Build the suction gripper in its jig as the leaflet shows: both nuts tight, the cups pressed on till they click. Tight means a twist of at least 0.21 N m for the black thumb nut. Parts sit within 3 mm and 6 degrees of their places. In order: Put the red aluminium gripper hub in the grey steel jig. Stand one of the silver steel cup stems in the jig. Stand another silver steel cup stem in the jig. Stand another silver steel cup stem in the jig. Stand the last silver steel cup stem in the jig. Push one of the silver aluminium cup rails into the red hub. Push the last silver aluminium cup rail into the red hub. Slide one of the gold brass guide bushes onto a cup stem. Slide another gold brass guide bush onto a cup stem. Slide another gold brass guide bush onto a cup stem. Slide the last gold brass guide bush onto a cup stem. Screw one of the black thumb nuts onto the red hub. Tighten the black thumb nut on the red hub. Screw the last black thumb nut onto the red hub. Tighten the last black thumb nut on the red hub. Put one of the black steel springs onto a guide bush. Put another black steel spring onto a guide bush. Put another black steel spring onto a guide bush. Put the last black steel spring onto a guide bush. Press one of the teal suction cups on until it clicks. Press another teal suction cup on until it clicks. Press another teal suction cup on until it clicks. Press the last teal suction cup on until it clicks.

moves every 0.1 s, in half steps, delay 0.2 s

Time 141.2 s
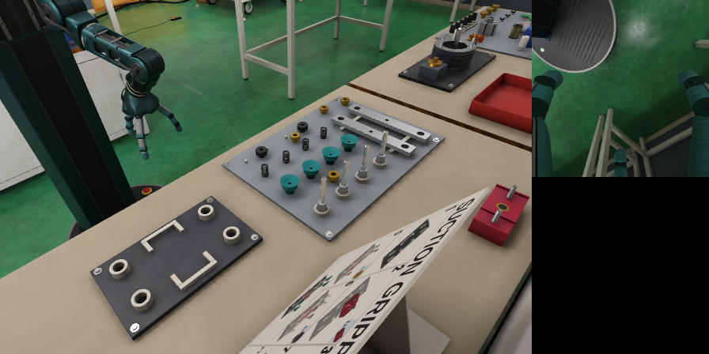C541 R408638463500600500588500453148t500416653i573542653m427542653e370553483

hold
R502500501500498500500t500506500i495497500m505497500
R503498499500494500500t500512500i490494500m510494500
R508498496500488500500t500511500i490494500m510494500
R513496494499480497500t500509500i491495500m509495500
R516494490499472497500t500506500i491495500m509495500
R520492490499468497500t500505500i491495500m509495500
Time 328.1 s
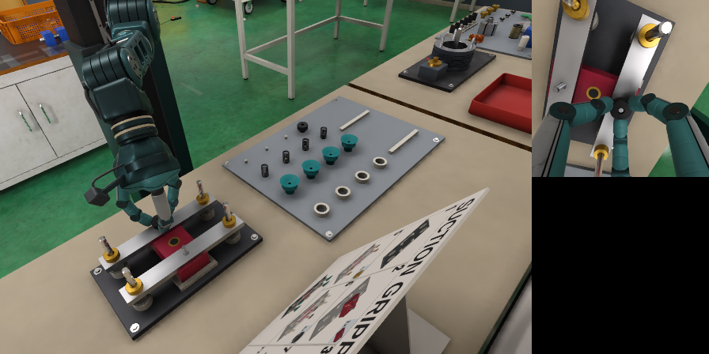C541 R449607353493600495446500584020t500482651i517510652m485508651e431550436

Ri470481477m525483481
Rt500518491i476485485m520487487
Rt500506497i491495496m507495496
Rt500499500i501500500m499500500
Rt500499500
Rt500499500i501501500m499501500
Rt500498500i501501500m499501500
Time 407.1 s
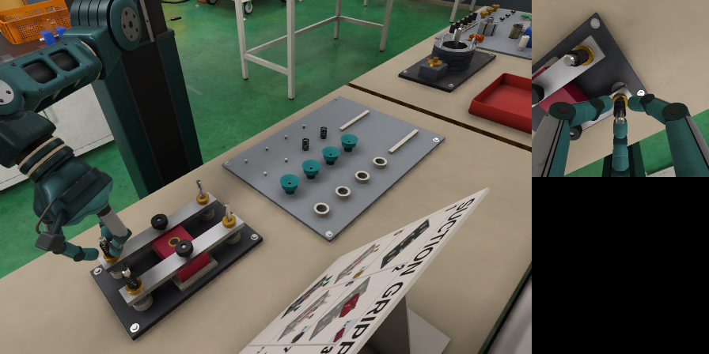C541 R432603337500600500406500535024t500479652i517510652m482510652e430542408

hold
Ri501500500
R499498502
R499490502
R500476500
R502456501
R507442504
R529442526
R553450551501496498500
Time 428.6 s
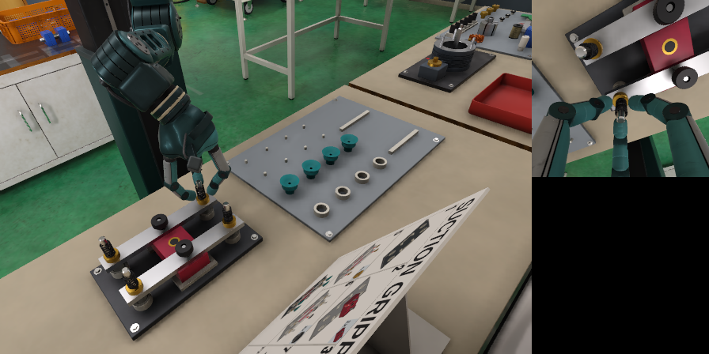C541 R465603368500600500402500521025t500480653i518510653m482510653e441554437

R500490500t500495500i504502500m496502500
R500478500t500489500i509505500m491505500
R500460500t500488500i510506500m490506500
R508450503
R536462512500502500500
R568484524
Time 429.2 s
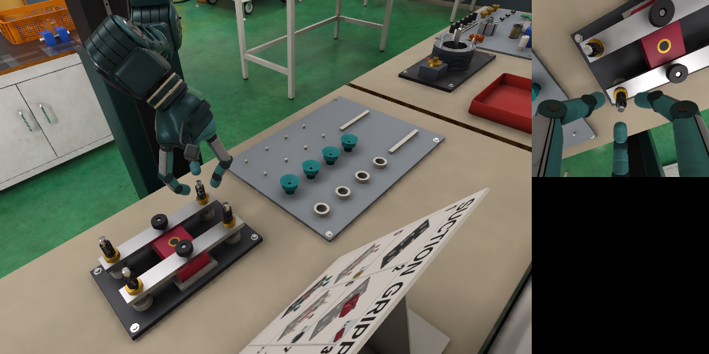C541 R465595368500600500402500521047t500467653i527516653m473516653e442554436

R584510532
R588528533500502500500
R589536531
R587538531
R577536529501502498500
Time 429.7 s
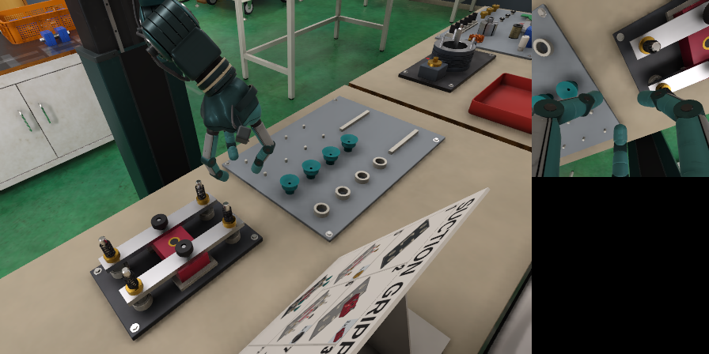C541 R487598376499600500403499523050t500467653i529517653m471517653e445554440

R566534524
R554530520
R541524516
R525518508
R513514504
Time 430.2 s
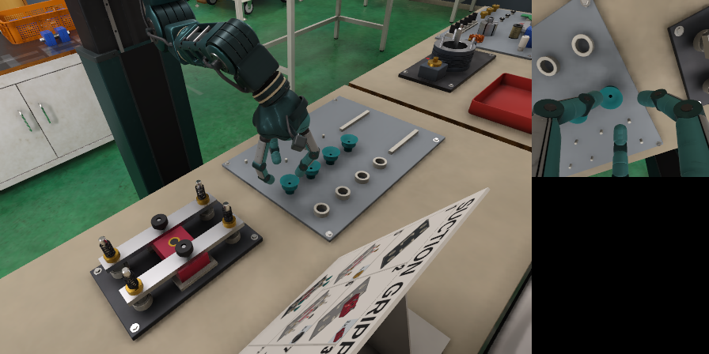C541 R504606383500600501403499524050t500467653i529517653m471517653e449554440

hold
hold
R500500500
hold
R500502500
R500508500
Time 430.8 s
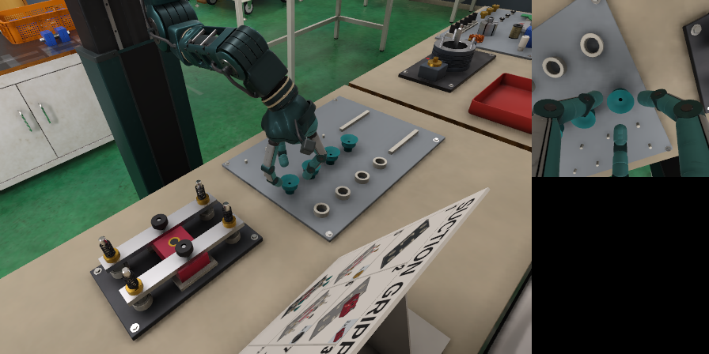C541 R506608383500600500403500524050t500467653i529517653m471517653e449554440

R499518502500502500500
R499524502
R500528500
R500522500
R500512500
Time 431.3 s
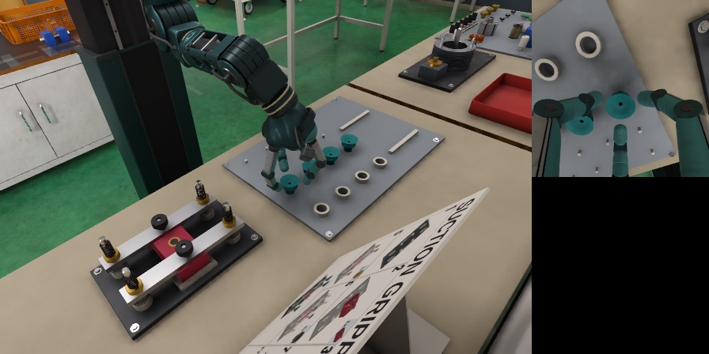C541 R506613383500600501403500525050t500467653i529517653m471517653e449554440

R500506500
hold
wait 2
Rt500506500i494497500m506497500
Rt500512500i489494500m511494500
Rt500513500i489493500m511493500
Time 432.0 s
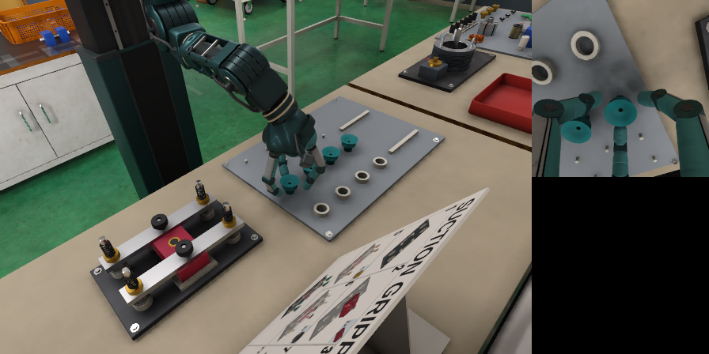C541 R506615383500600500403500525050t500467653i529517653m471517653e449554440

Rt500503499i496498498m504498498
Rt500504497i493496496m506496496
hold
R500494500i494497498m506497498
R500484500t500504499
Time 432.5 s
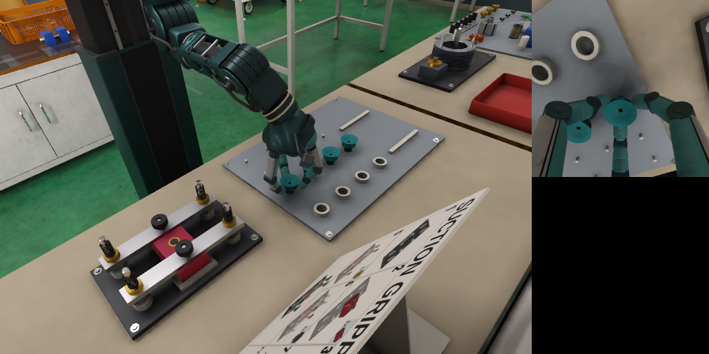C541 R506615383500600500403500525032t500476652i521512652m479512652e449554440

R497466497
R494444494
R481430481
R462424462
R445432444
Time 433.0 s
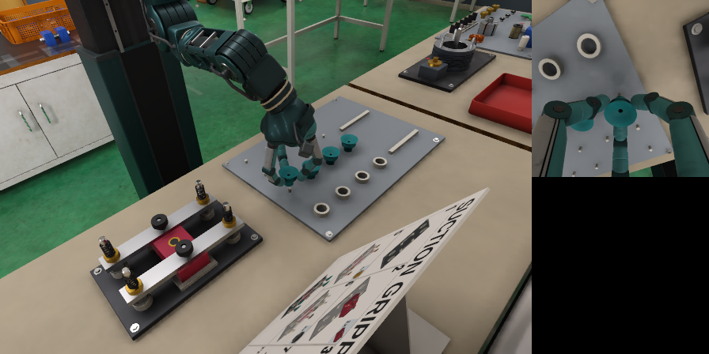C541 R505606382500600500403500524031t500476652i521512652m479512652e449554439

R435446434
R429458428
R425470427
R423478426
R424482424
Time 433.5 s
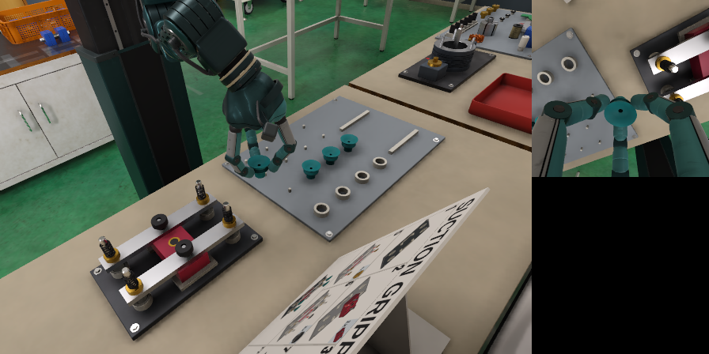C541 R488590366501600500403501524031t500476652i520512652m480512652e448551428

R424484424
R424484424
R424486424
R424488424
R427492428
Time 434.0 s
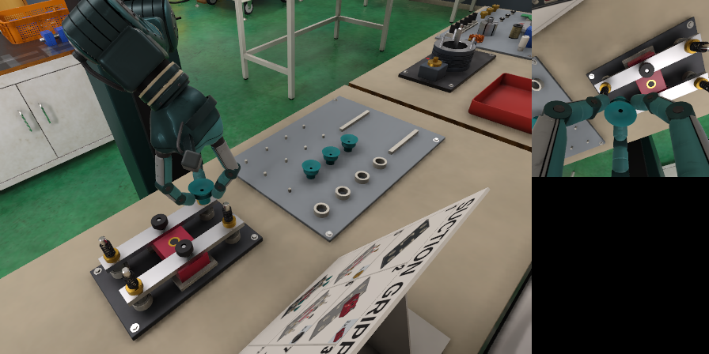C541 R467585345500600501403500524031t500476652i520512652m480512652e443544410

R431496433
R439500442
R452508455
R468512468i496497498m504497498
R484514484
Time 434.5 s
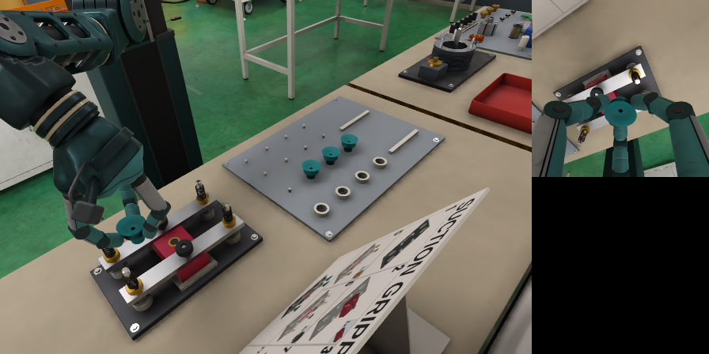C541 R448584327500600501403500524031t500476652i520512652m480512652e435533395

R496510494
R500506500i496496499m503497499
Ri496496499m503497499
R500500500i496496499m503497499
Ri496496498m504496499
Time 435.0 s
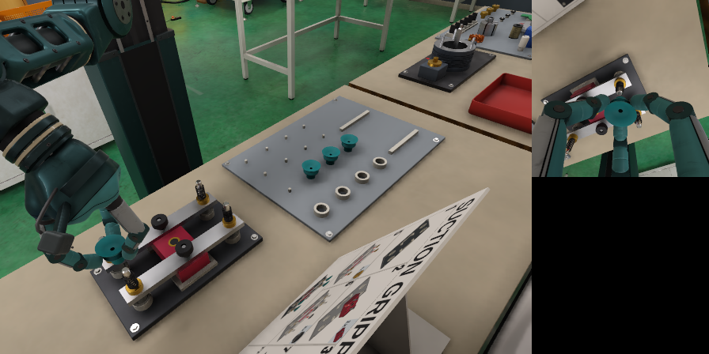C541 R445587323500600500403500524031t500476652i520512652m480512652e434532393

R501504498i496496498m504496499
R503516499i496496497m504496498
R503520499i497496498m503496498
R502518501i496496498m503496498
R501514498i496496498m504496498
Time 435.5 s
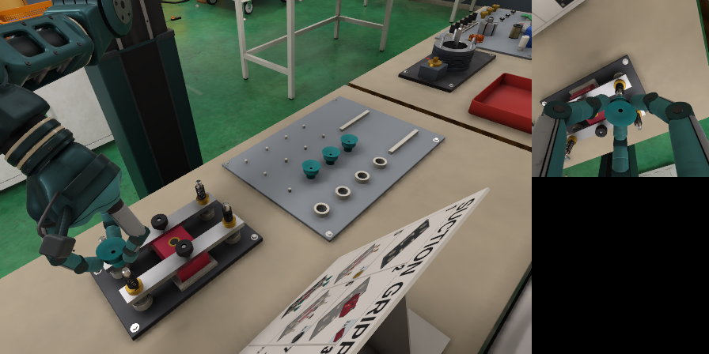C541 R445590323500600501403500524031t500476652i520512652m479512653e434531393

R500514500i496496498m504496498
R500512500i496496498m504496498
R500512500i496496498m504496498
R500510500i496496498m504496498
Ri496496498m504496498
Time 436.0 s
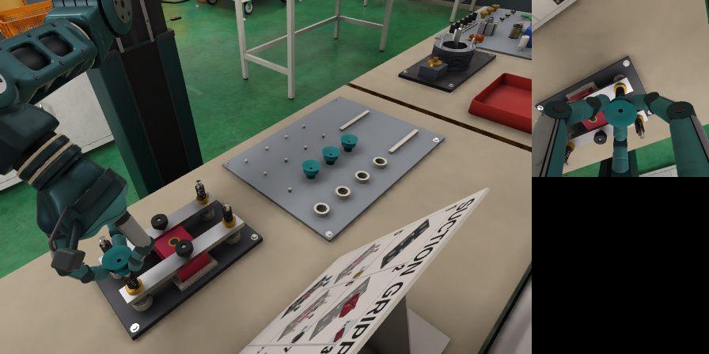C541 R445594323500600500403500525032t500476652i521512652m479512653e434531392

Ri495496498m504496498
Ri495496498m504496498
Ri495496498m505496498
Rt500510496i488491494m512491494
Rt500519491i477485486m523485486
Rt500526487i469480479m531480479
Rt500525487i469481479m531481479
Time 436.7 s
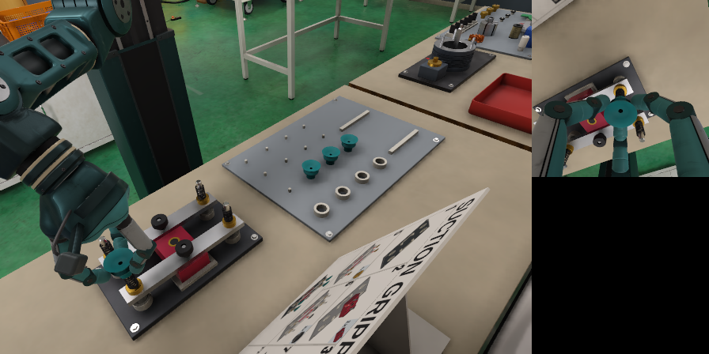C541 R445594323500600500403500524030t500477652i520512652m480512652e434531392

R500504500i470481480m530481480
R500510500i470481480m530481480
R500512500i470481480m530481480
R500514500i470481479m530481479
R499518502i470481480m530481480
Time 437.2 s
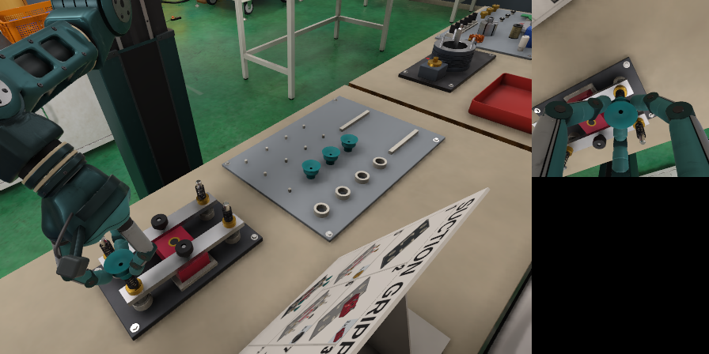C541 R445596323500600500403500525029t500478651i520511651m480512651e434531392

R499522502i470481479m530481480
Ri470481480m530481481
hold
R501520503
hold
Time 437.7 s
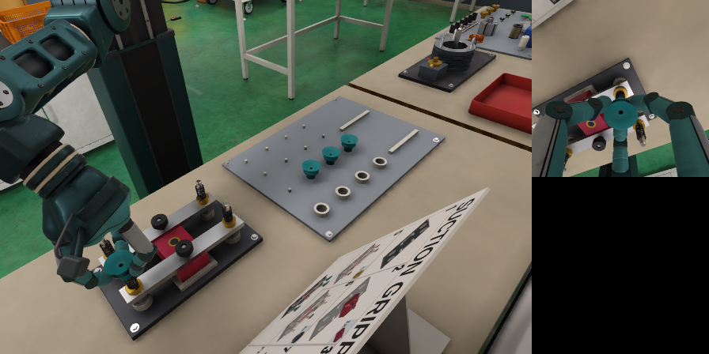C541 R445596323500600499403501525028t500479651i520511651m480511651e434530392

hold
R499510502
R499502502
R500494500m531482480
R499488502
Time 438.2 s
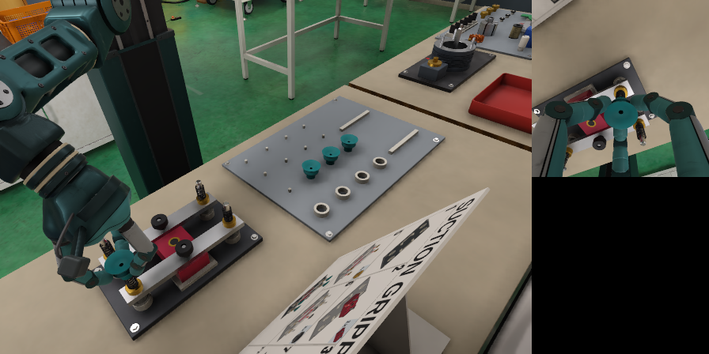C541 R445596323500600500403500525029t500478651i520511651m480512651e434531392

R499488502
hold
hold
hold
hold
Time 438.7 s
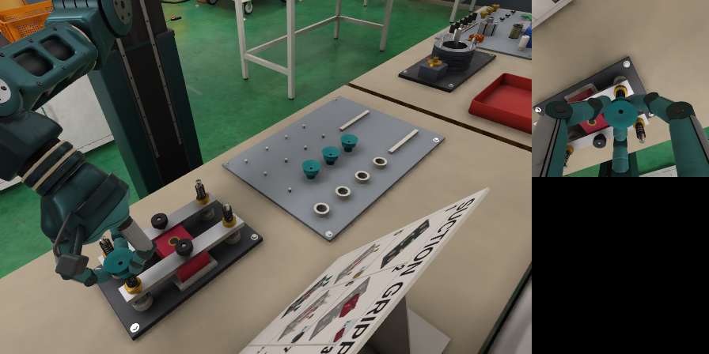C541 R445595323500600500403500524029t500478651i520512652m480512652e434531393

R500500500t500516492i478488488m522488488
R500504500t500504499i494497498m506497498
Rt500499500i501500500m499500500
Rt500499500
Rt500499499i501501499m499501499
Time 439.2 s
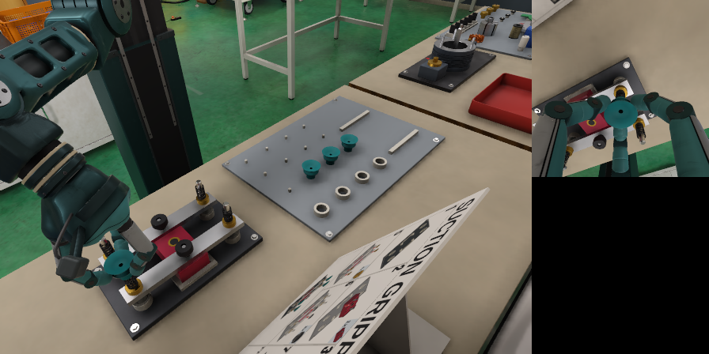C541 R445595323500600500403500525032t500476652i521512652m479512652e434531392

Rt500498499i501501499m499501499
Rt500493500i506503500m494503500
Rt500492501i507504501m493504501
Ri505503501m495503501
hold
hold
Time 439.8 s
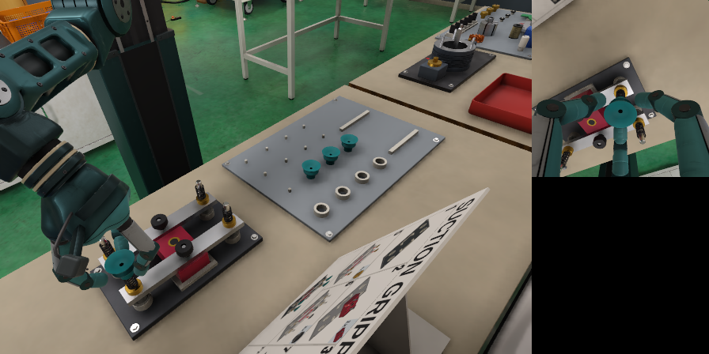C541 R445595323500600500403500525047t500468652i528516652m472516652e434531392

R500492500
R499478502
R501456503
R508440507
R527440526
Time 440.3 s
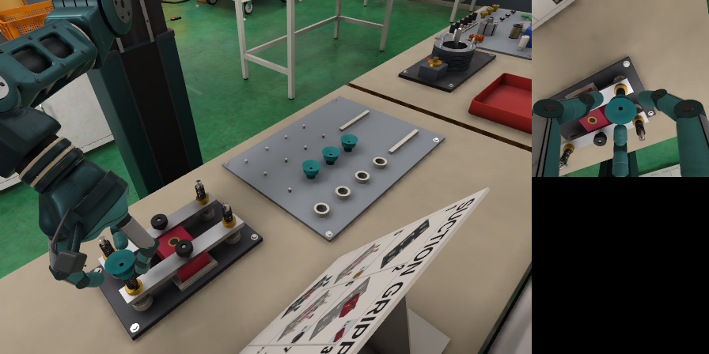C541 R445592323500600500403500524050t500467652i529517653m471517653e434532393

R550456548
R565486564
R573512572
R575524573
R573526572
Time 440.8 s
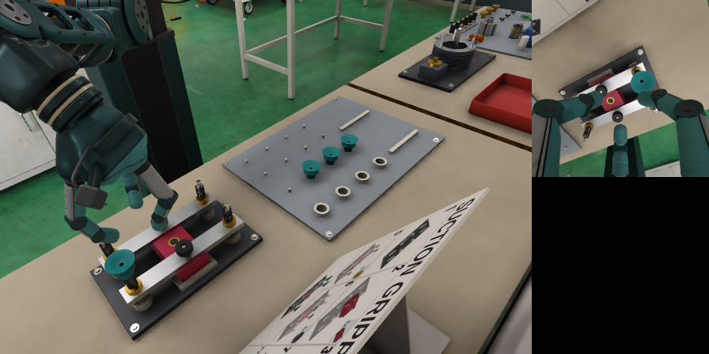C541 R457581334500600500403500525050t500467652i529517653m471517653e441541404

R573526572
R573526572
R574524571
R574524571
R575526573
